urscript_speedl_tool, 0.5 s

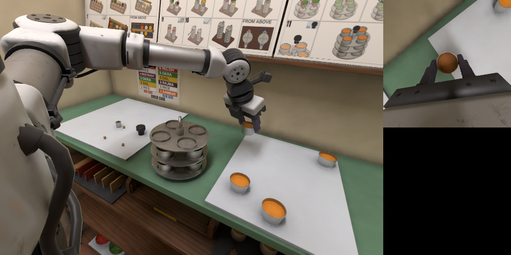R 199 263 525, 43 85 32, 60 0 -80, 49. Camera 364, 2 48 88, 100 -5 0

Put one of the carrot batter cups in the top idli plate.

speedl(in_tool([-0.123, -0.052, -0.179, -0.08, 0.00, 0.14]), a=5)
rq_move(161)
